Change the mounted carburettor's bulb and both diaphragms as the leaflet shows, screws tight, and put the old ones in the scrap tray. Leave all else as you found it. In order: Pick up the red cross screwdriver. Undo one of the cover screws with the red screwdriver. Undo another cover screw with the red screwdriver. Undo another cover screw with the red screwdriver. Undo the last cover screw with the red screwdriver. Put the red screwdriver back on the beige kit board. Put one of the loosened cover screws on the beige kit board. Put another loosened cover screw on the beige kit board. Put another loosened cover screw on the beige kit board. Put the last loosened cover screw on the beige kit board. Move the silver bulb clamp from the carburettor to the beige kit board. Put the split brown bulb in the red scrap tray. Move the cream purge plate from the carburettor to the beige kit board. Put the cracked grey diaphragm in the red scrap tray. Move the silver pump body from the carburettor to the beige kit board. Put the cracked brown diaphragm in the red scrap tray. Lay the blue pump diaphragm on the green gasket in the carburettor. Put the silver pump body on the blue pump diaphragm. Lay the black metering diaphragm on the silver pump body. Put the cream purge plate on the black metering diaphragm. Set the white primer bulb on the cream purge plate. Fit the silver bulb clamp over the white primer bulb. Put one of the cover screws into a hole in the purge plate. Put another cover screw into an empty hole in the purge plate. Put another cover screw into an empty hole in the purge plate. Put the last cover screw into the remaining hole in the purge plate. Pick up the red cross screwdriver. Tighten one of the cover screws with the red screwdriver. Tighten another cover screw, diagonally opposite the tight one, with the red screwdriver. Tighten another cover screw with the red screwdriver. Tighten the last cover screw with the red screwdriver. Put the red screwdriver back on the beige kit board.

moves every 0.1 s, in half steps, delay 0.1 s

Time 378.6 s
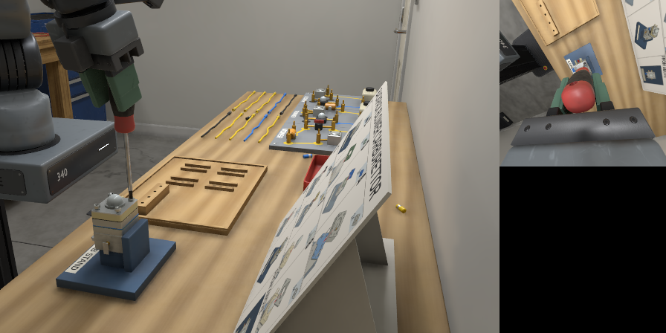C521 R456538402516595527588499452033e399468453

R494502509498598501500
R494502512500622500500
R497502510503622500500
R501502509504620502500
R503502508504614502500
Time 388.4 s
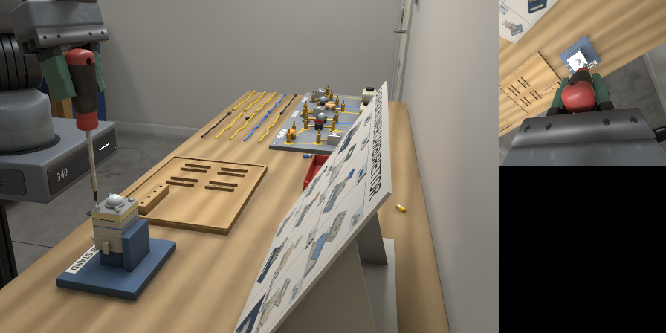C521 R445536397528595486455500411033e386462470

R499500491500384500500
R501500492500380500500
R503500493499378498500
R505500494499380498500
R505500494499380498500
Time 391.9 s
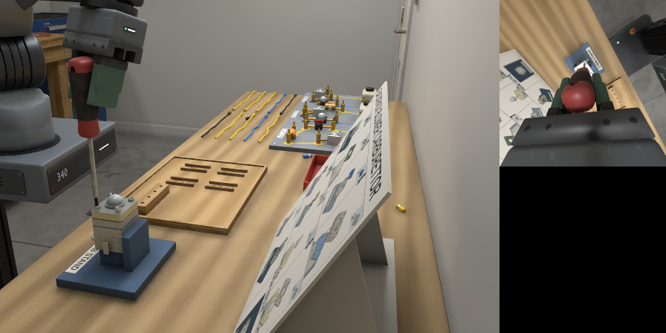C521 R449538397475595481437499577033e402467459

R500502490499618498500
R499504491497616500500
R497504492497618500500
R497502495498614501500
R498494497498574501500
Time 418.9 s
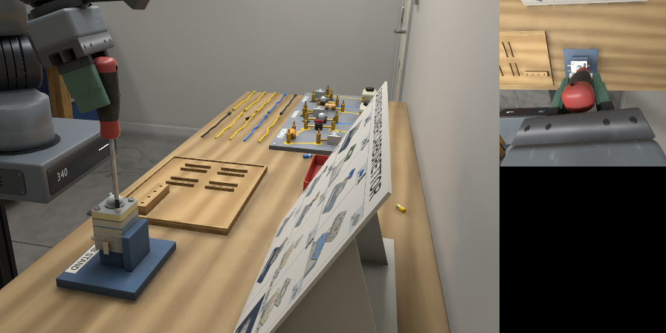C521 R453538395531595489472498404032e390463465

R506502505503602500500
R508502504503600500500
R507502503503600498500
R507502503503602498500
R507502500503606498500
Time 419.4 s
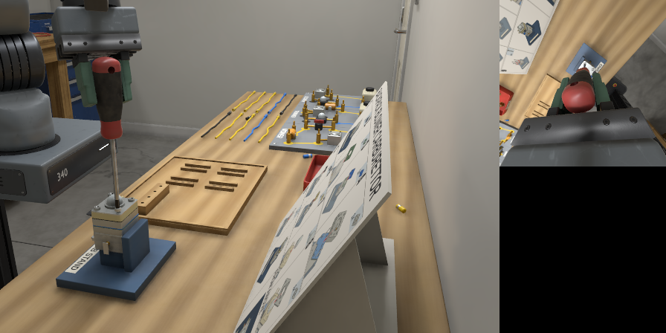C521 R454538396511595470407499463032e392463467

R509502499502610499500
R509502496500612497500
R508502494500616497500
R507502493500616497500
R504502492499616498500
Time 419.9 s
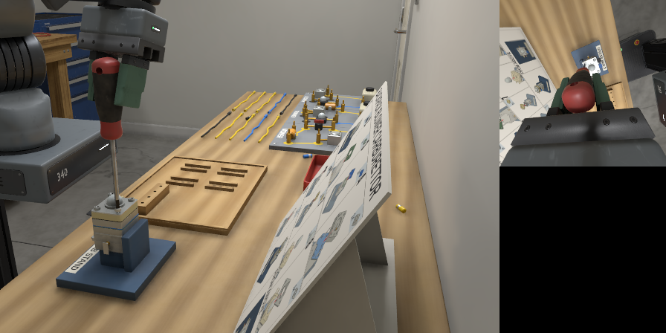C521 R456538395480595476420499560032e404467460

R504502492499614498500
R501502492497616500500
R500502490497614500500
R497502492497614500500
R495502493497614500500
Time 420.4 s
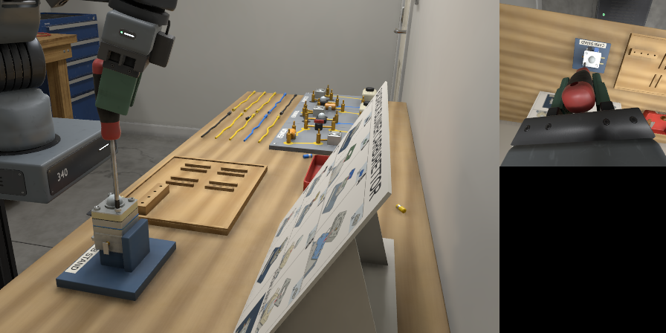C521 R457538394469595505512499599032e412475449

R498498497498598501500
R499490498498556501500
R500484500500500500500
R501486504500438500500
R503494508500396500500
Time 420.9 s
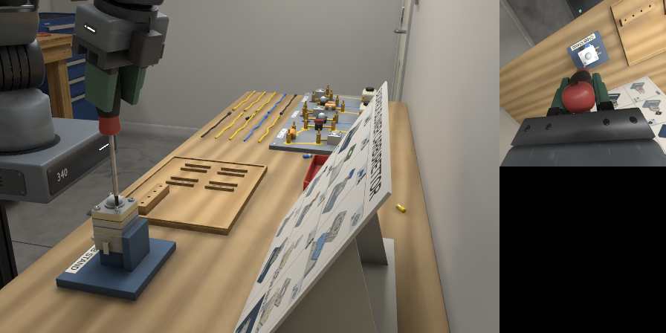C521 R456536393471595512537499593032e412476447

R501498509500382500500
R499498508500378500500
R497498507500380500500
R496498508500380500500
R495498506500380500500
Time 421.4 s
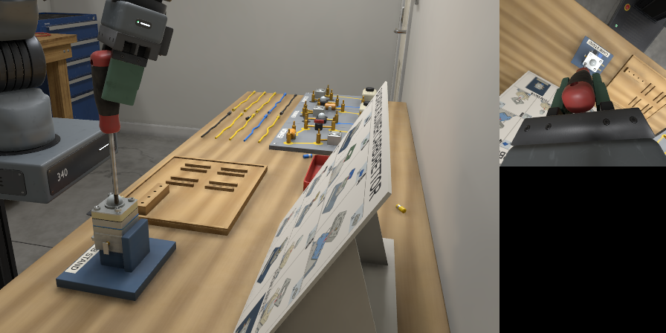C521 R456536395476595479434500575032e405468459

R493500505500378500500
R492500503501380502500
R491498501501382502500
R493498500500386500500
R492500499500392500500
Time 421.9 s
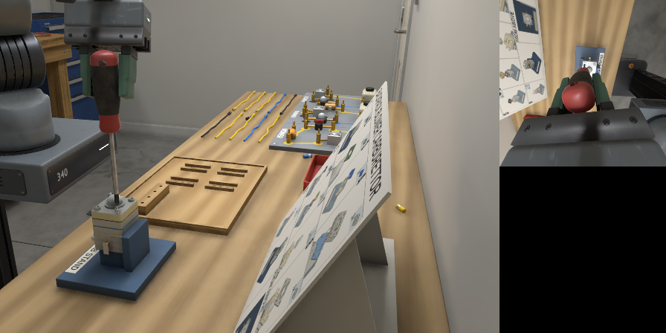C521 R454535396507595469402500478032e392463467

R493500497500396500500
R494498495500398500500
R495498493500398500500
R497500492498394501500
R498500494498392501500
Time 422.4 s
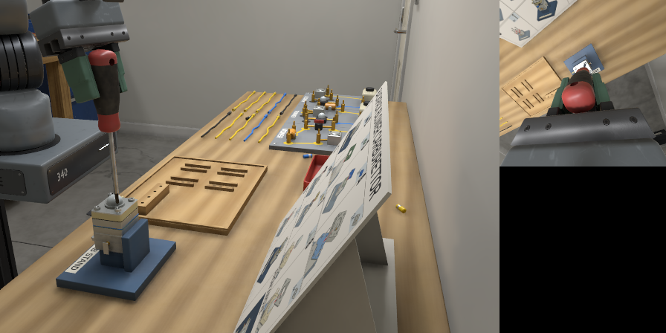C521 R453535395529595487460500408032e390463466

R500500493500386500500
R500500493500380500500
R501500492500378500500
R504500492500378500500
R505500494499378498500
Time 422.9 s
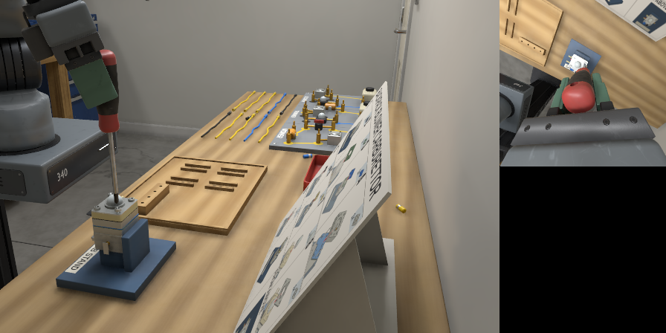C521 R453535393525595519561500421032e396468453

R507502495499390498500
R503504498500424500500
R502508499500458500500
R500512500
R498512501500510500500
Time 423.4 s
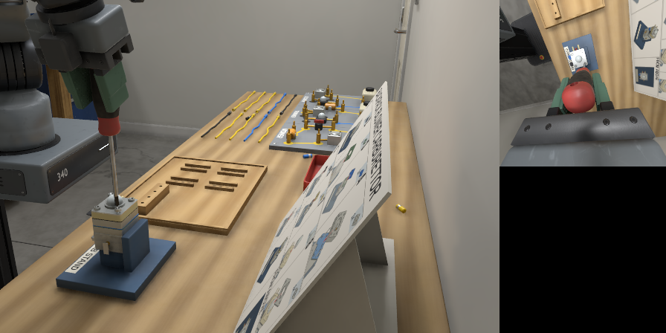C521 R454537392511595530595499469032e402473446

R497508502500538500500
R497502502500548500500
R498502501500532500500
hold
hold
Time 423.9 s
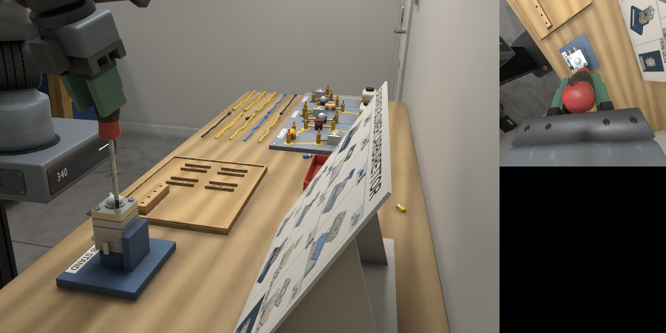C521 R454538392518595526584499446032e400470448

R498502504500546500500
R494502509498594501500
R494504512500618500500
R497504510501618502500
R500504507504618502500
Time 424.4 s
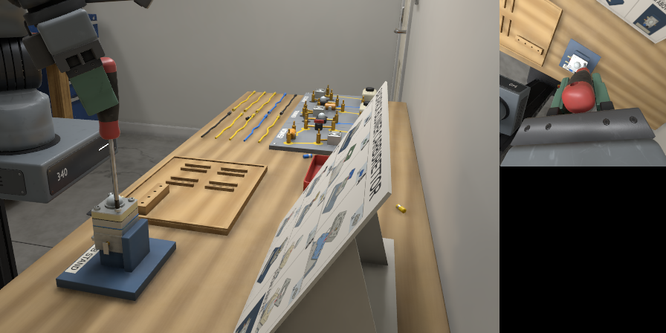C521 R453538394532594506524498403032e393465459

R503504508504616502500
R505504507503608500500
R505504507503602500500
R506504505503600500500
R508504504503598500500
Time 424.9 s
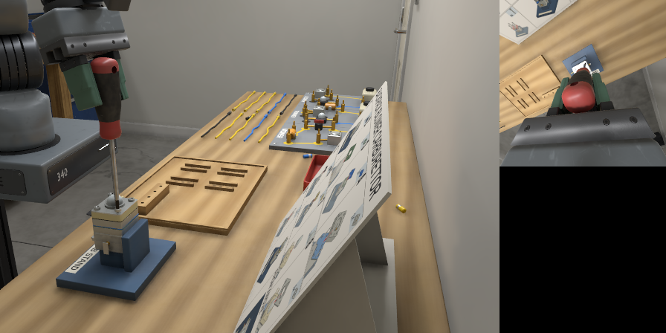C521 R453538396523594477433499426032e390462468

R510504503503600500500
R508504501503602498500
R510504500502606499500
R510504498502610499500
R509504496502616499500
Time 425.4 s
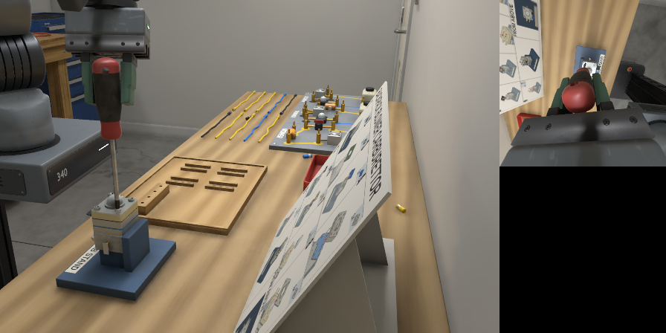C521 R455538396495595468401499511032e397464465

R507504493500618497500
R507504493499618498500
R506504491499620498500
R503504490499618498500
R500504490499618498500
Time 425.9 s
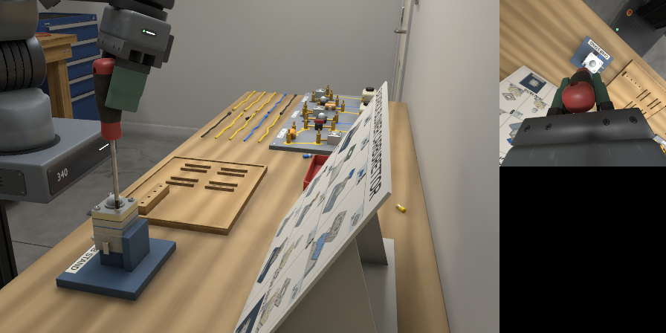C521 R457538395470595489462499593032e409472454

R499504491497618500500
R497504492497618500500
R497502495498610501500
R498494497498570501500
R500484500498520501500
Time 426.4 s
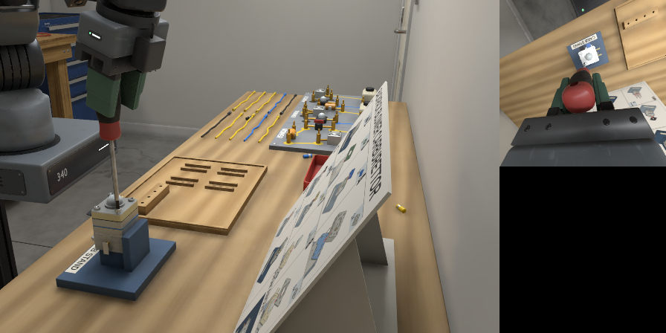C521 R456538393474595517552499585032e412477445

R501484504498456501500
R502492506500406500500
R503498508500384500500
R501498509500380500500
R497498507501380502500
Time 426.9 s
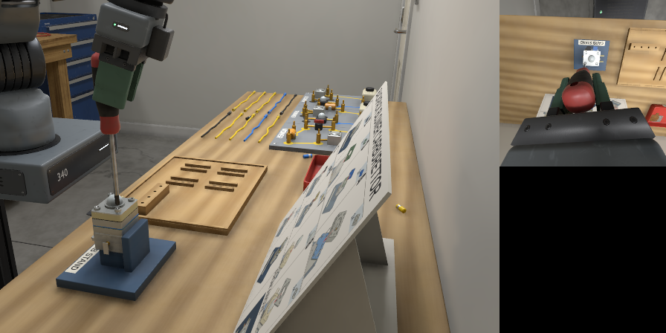C521 R457536395470595493479500598032e410472453

R497498507501378502500
R495498506500378500500
R492498506500378500500
R492500503500380500500
R494500502501380502500
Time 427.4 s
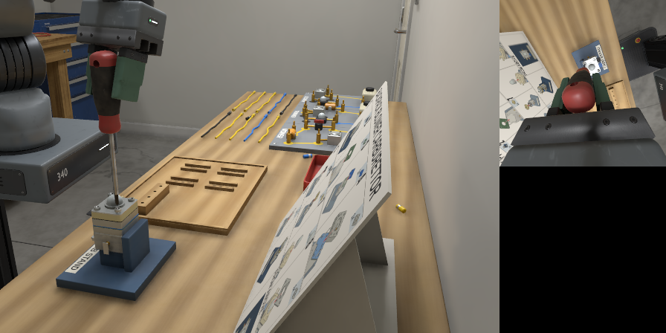C521 R455536396492595469403500526032e398464464

R493500500501384502500
R492498499500392500500
R493498497500396500500
R495498496500396500500
R495500496500398500500
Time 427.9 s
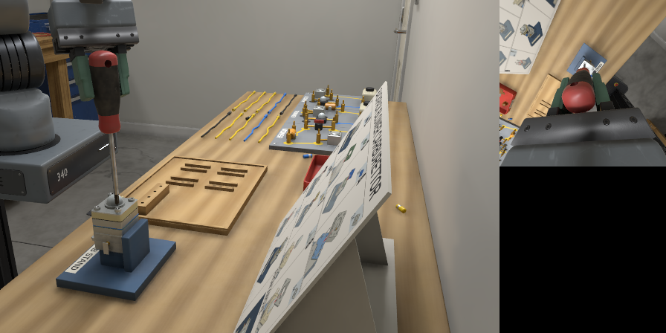C521 R453536396521595476425500434032e390462468

R495500493500396500500
R497500492498394501500
R500500493498386501500
R500500493500382500500
R501500492500378500500
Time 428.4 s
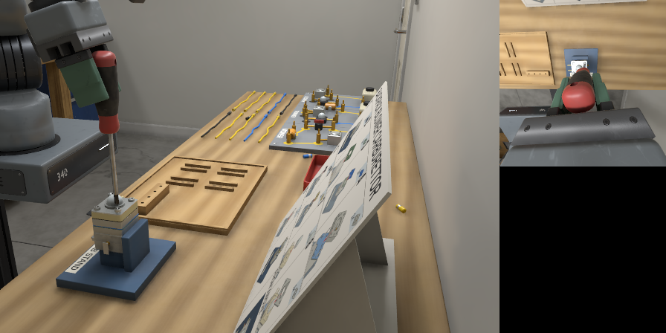C521 R453536394532595504515500401032e392465460

R504500492500378500500
R505500494500376500500
R505502497499384498500
R503504498499414498500
R502506499500448500500
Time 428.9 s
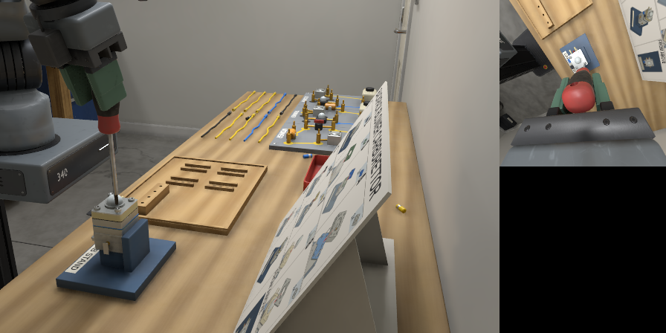C521 R454536392514595529591499460032e401472447

R500510500
R500514500500500500500
R498510501500528500500
R497504502500550500500
R498502501500540500500
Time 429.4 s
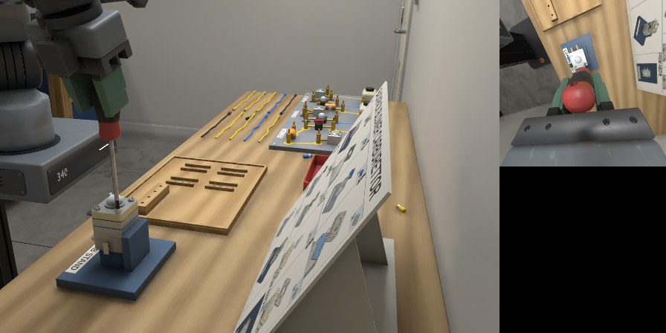C521 R454538392516595528588499452032e400471447

R500502500
hold
hold
R496504505500548500500
R493504507500596500500
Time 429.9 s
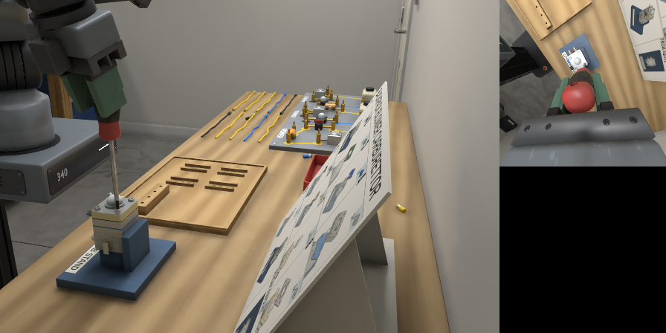C521 R453538393521595524578499437032e398470450

R494504512500618500500
R497504510502620503500
R501504509505618504500
R503504508504614502500
R504504509503608500500
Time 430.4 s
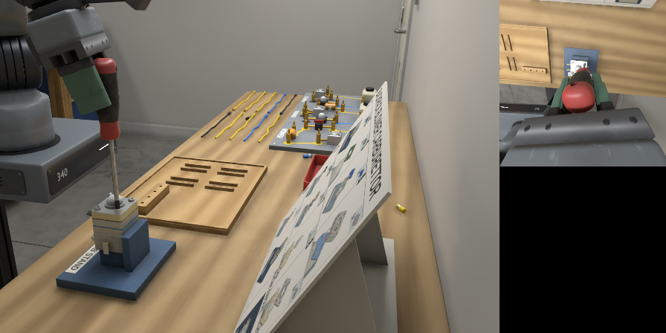C521 R453538395532594492482498402032e391463464

R506504508503602500500
R506504505503598500500
R508504504504598499500
R508504504503600498500
R508504501502602499500
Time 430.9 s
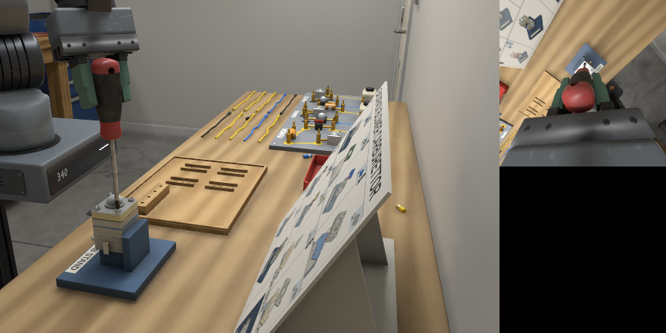C521 R454538396514594470411499455032e391462468

R510504500502604499500
R510504498502610499500
R509504496500616497500
R508504494500618497500
R507504493500620497500
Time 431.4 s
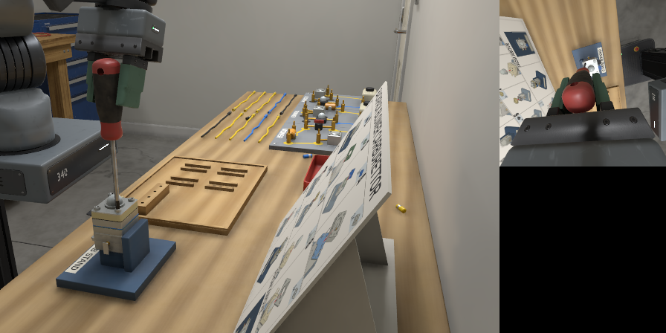C521 R456538396483595473414499551032e402467461

R505504489499618498500
R503504490499618498500
R500504490497618500500
R499504491497620500500
R497504492497618500500
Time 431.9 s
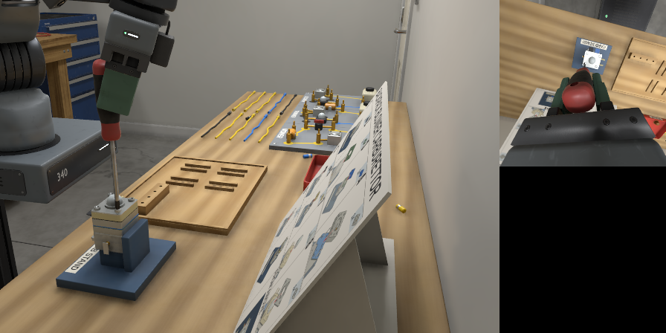C521 R457538394469595502504499600032e412475449

R497502495498610501500
R498494497498570501500
R500484500498518501500
R501484504498456501500
R502492506500406500500
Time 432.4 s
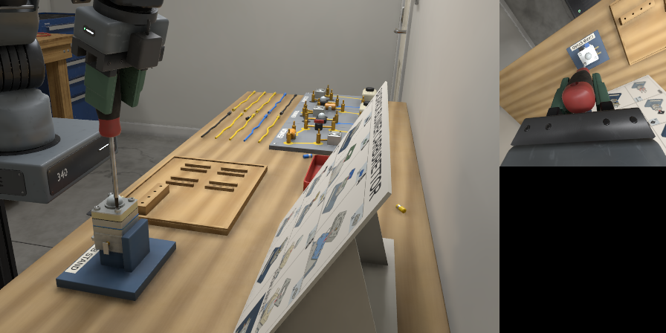C521 R456536393472595513542500591032e412476447

R503498508500382500500
R500498507500378500500
R497498507500380500500
R496498508501380502500
R496498508501380502500
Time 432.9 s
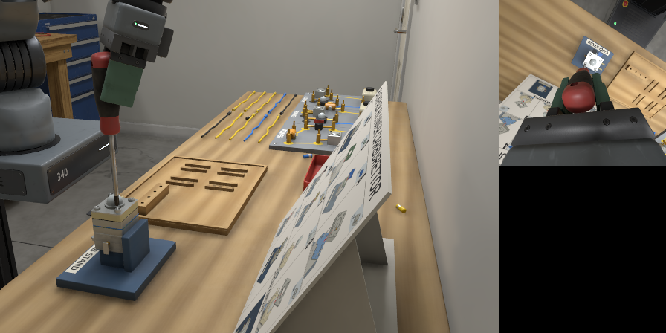C521 R456536395475595481440500580032e406469458

R495500506500378500500
R492500503502378499500
R491498501500380500500
R493498500500386500500
R493498500500392500500
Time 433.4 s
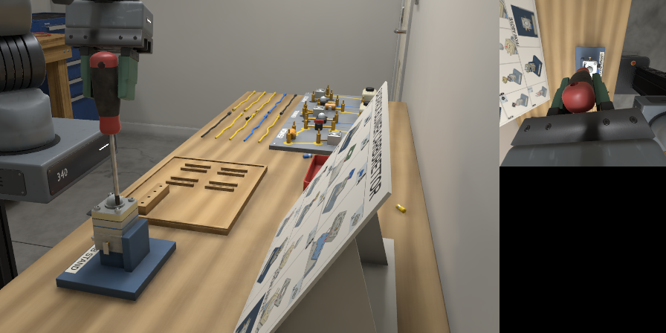C521 R454536396506595468401500484032e393463467

R493500497501396502500
R494500495498396501500
R495500493500398500500
R497498495500396500500
R498500494500394500500
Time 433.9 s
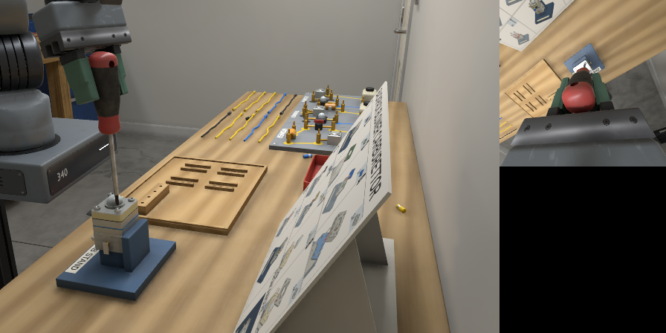C521 R453536395529595486454500411032e390463466

R500500493498386501500
R499500491498380501500
R501500492500378500500
R503500493500378500500
R505500494499376498500
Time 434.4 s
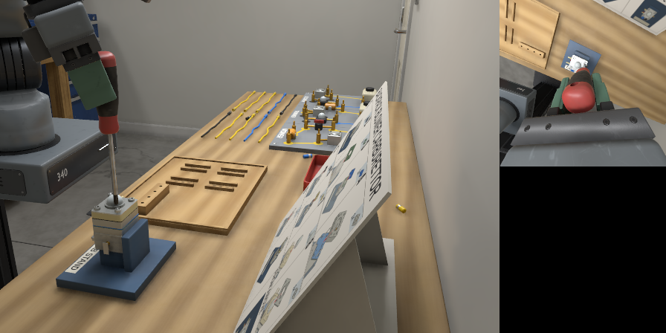C521 R453536393526595517555500417032e396467454

R505500494499382498500
R505504497500414500500
R503506500500450500500
R500510500
R497514500500500500500
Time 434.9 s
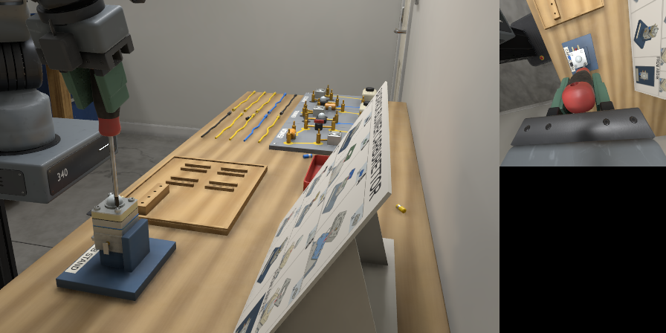C521 R454537392511595530595499468032e402472446

R498510501500528500500
R497504502500548500500
R498502501500540500500
hold
hold
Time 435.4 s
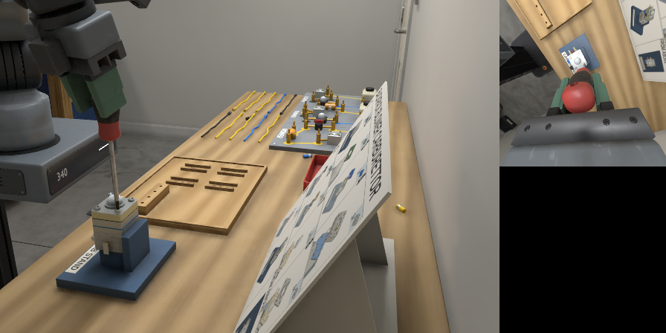C521 R454538392518595526584499446032e400471448

hold
R496502505500548500500
R494504509500594500500
R494504512500616500500
R497504510502616503500
